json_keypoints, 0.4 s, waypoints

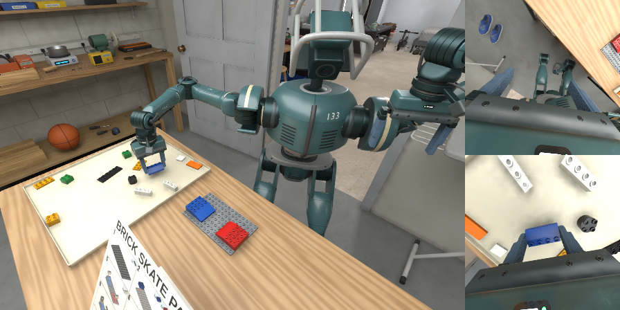R 228 -555 41, 1 0 -100, 76 -65 1, 63. L 295 192 321, 0 0 -100, 0 -100 0, 110. Base. Camera 825 -71 626, -77 -21 -60, -26 97 0
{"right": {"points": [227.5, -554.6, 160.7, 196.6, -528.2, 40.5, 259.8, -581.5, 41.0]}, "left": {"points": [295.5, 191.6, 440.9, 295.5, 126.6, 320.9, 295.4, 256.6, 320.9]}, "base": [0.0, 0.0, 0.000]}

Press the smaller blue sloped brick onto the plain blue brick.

{"right": {"points": [301.3, -422.1, 194.0, 270.1, -402.7, 74.0, 331.3, -442.6, 73.9]}, "left": {"points": [295.7, 191.8, 440.8, 295.7, 126.8, 320.8, 295.6, 256.8, 320.8]}, "base": [-0.1, -0.2, 0.000]}
